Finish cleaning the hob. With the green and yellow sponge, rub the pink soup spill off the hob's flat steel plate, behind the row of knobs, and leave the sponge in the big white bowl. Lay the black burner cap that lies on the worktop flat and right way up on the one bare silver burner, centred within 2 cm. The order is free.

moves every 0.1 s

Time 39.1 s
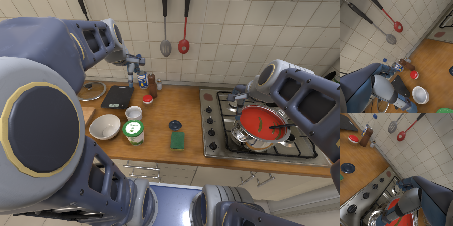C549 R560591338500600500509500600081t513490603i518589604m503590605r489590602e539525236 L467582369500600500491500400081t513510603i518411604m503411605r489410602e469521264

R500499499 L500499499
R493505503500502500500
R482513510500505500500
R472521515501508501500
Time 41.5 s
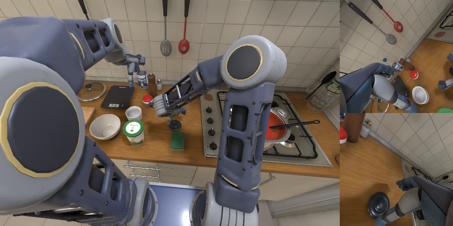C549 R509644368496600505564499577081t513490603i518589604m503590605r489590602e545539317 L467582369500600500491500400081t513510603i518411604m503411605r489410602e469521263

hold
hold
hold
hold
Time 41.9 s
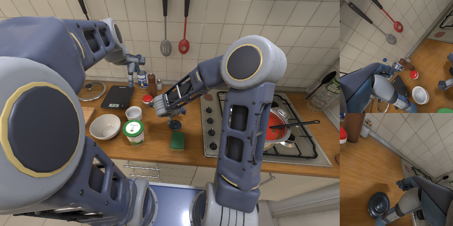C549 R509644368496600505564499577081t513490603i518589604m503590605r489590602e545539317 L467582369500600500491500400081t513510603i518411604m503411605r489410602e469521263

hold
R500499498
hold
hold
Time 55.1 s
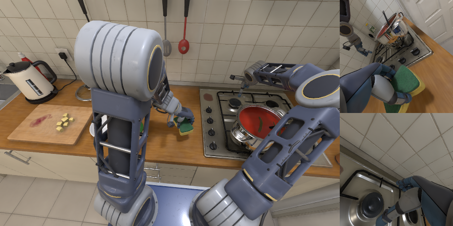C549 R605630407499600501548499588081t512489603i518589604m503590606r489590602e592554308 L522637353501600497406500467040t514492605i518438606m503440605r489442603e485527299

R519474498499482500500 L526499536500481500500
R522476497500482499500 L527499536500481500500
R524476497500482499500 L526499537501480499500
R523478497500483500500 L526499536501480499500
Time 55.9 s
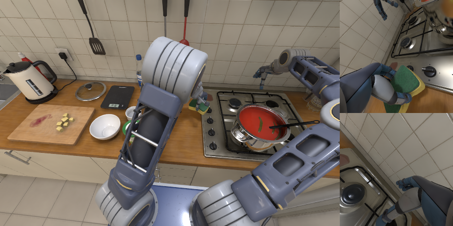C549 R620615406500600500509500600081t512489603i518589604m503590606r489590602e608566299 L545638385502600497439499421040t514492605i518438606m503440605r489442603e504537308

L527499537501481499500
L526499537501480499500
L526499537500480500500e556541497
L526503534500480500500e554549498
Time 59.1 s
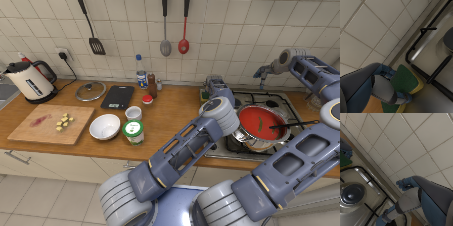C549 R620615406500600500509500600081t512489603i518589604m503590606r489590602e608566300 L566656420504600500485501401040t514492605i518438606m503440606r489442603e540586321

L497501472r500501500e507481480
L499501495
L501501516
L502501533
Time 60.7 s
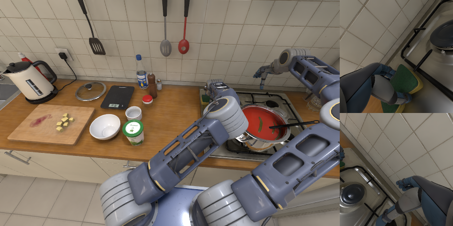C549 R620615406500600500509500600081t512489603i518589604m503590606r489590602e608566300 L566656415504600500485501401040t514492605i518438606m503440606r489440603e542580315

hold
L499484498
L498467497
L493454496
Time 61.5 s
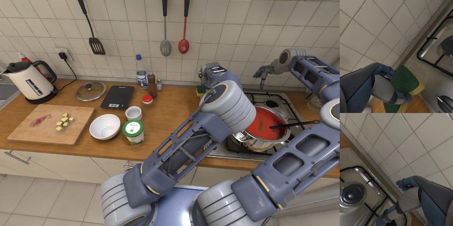C549 R620615406500600500509500600081t512489603i518589604m503590606r489590602e608566300 L552632409504600500485500401041t514492605i518437606m503440606r489440603e536561308

L452478481
L451480481
L451481480
L451482480
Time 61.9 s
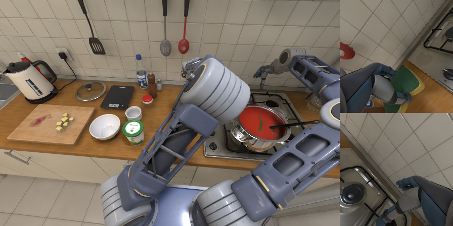C549 R620615406500600500509500600081t512489603i518589604m503590606r489590602e608566300 L531623401504600500485501401041t514492605i518437606m503440606r489440603e523545302

L451484481e470473489
L450487480
L450490480
L449492480
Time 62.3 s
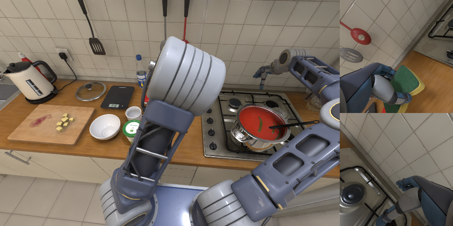C549 R620615406500600500509500600081t512489603i518589604m503590606r489590602e608566300 L510619393504600500485500401041t514492605i518437606m503440606r489440603e507533297

L448494480
L448497479
L449498479e468489490
L449499480
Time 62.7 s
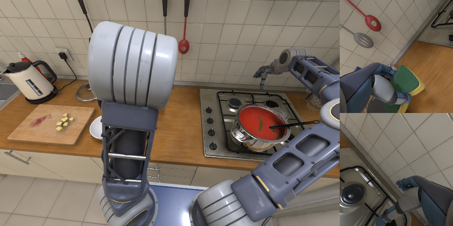C549 R620615406500600500509500600081t512489603i518589604m503590606r489590602e608566300 L488617384504600500485500401041t514492605i518437606m503440606r489440603e491526293

L449499480
L449499479
L449499479
L449499480
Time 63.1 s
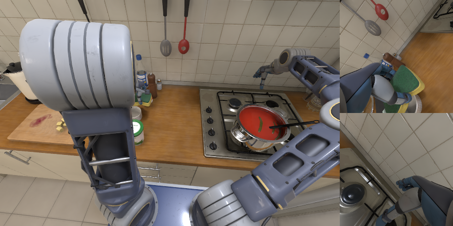C549 R620615406500600500509500600081t512489603i518589604m503590606r489590602e608566300 L466617376504600500485500401041t514492605i518437606m503440606r489440603e479523288

L449500480
L449500480
L448500479
L449501479e495502511
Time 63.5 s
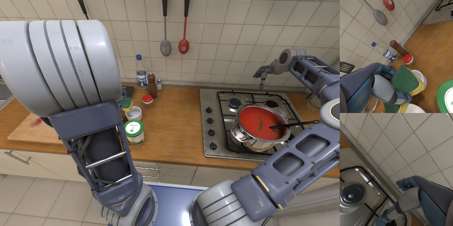C549 R620615406500600500509500600081t512489603i518589604m503590606r489590602e608566300 L444618367504600500485501401041t514492605i518437606m503440606r489440603e473523288

L450504480
L454513481
L458522483
L469526488
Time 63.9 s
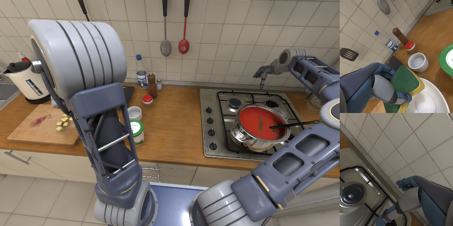C549 R620615406500600500509500600081t512489603i518589604m503590606r489590602e608566300 L425625360504600500485500401041t514492605i518437606m503440606r489440603e470526299

L480523492
L491514495
hold
L500500499
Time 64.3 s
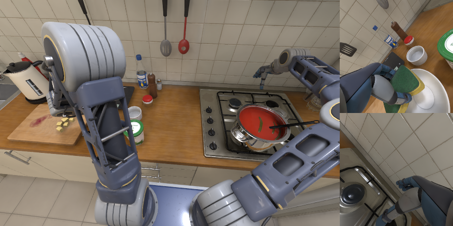C549 R620615406500600500509500600081t512489603i518589604m503590606r489590602e608566300 L422630358504600500485500401041t514492605i518437606m503440606r489440603e467529307

hold
hold
hold
hold
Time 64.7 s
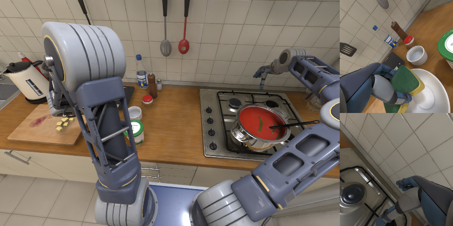C549 R620615406500600500509500600081t512489603i518589604m503590606r489590602e608566300 L422630359504600500485500401041t514492605i518437606m503440606r489440603e467530307

L500513496
L501527494
L500532494e495515527
L500529497
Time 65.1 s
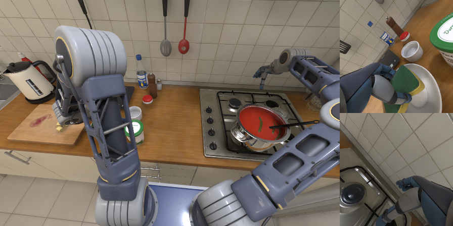C549 R620615406500600500509500600081t512489603i518589604m503590606r489590602e608566300 L422641357504600500485500401041t514492605i518437606m503440606r489440603e465533314

L500525498
L500520498
L499516499
L500512499
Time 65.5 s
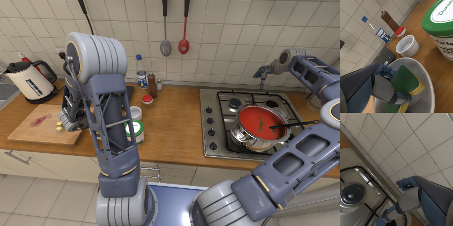C549 R620615406500600500509500600081t512489603i518589604m503590606r489590602e608566300 L422649357504600500485500401041t514492605i518437606m503440606r489440603e463539322

L500506499
hold
hold
hold
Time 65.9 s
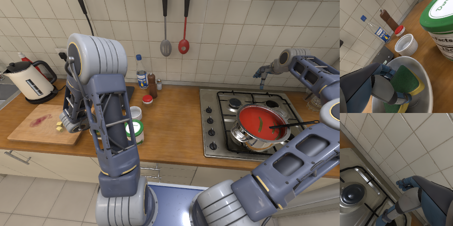C549 R620615406500600500509500600081t512489603i518589604m503590606r489590602e608566300 L422650357504600500485500401041t514492605i518437606m503440606r489440603e462540324

Lt499494500i500501500m500500499r500500499
Lt499501500i500493500m500492500r500491500
Lt499508500i500484500m500483500r501485500
Lt499510499i500483499m500482499r501482499
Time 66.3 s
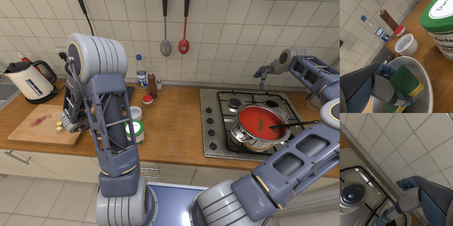C549 R620615406500600500509500600081t512489603i518589604m503590606r489590602e608566300 L422650357504600500485500401058t513498605i518426606m503428606r489429603e462540324

Lt499508499i500486498m500485498r501484498
Li500494499m500492499
Lt500502500i500499500m500498500r500496500
Lr499500500
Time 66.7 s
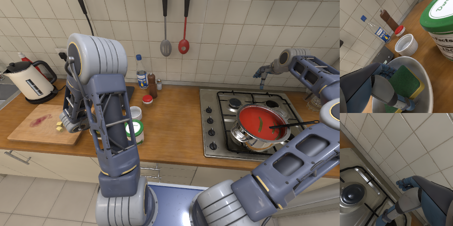C549 R620615406500600500509500600081t512489603i518589604m503590606r489590602e608566300 L422650357504600500485500401074t512504604i518418605m503417605r490416602e462540324

L499494499t500499500
L499483499r500501500
L500473499t500507499i500493499m500492500r500493500
L500467499
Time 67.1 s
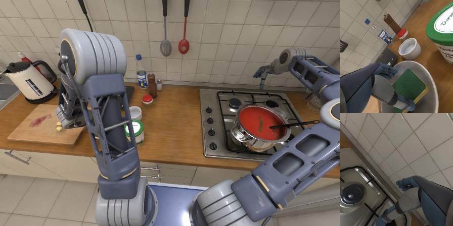C549 R620615406500600500509500600081t512489603i518589604m503590606r489590602e608566300 L422642357504600500485500401080t512507604i518414605m503414605r489414602e464536318

L500460499
L499452499
L499453499e510481461
L500460499e508487469
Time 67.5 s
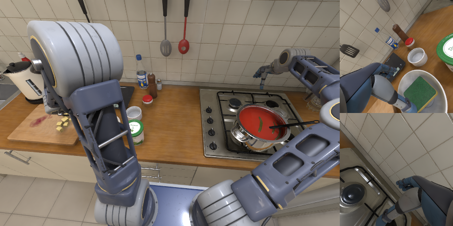C549 R620615406500600500509500600081t512489603i518589604m503590606r489590602e608566300 L422623357504600500485500401081t512511603i518411604m503410605r489410602e467527302

L500474499
L499488499
hold
hold
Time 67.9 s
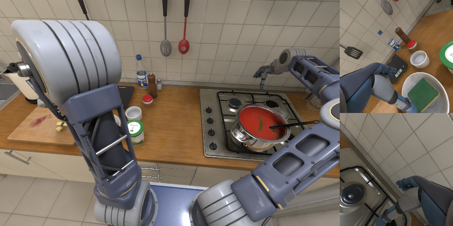C549 R620615406500600500509500600081t512489603i518589604m503590606r489590602e608566300 L422619357504600500485500401081t512511603i518411604m503410605r489410602e468525296

hold
hold
hold
hold
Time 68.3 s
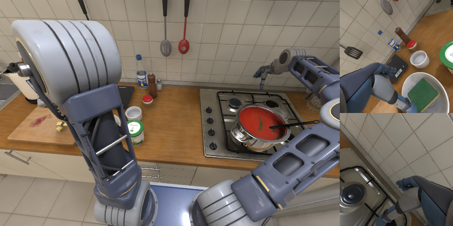C549 R620615406500600500509500600081t512489603i518589604m503590606r489590602e608566300 L422619357504600500485500401081t512511603i518411604m503410605r489410602e468525296

hold
hold
hold
L500499499
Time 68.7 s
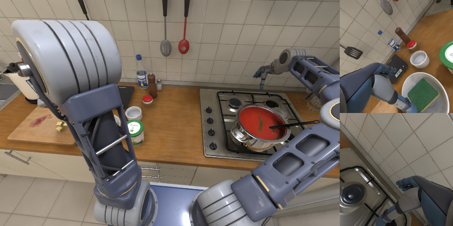C549 R620615406500600500509500600081t512489603i518589604m503590606r489590602e608566300 L422619357504600500485500401081t512511603i518411604m503410605r489410602e468525296

hold
hold
hold
hold
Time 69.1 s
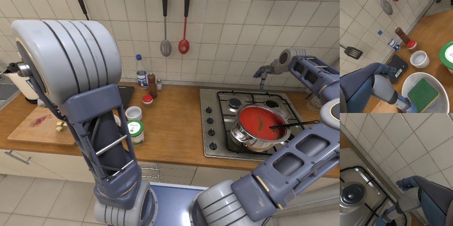C549 R620615406500600500509500600081t512489603i518589604m503590606r489590602e608566300 L422619357504600500485500401081t512511603i518411604m503410605r489410602e468525296

done
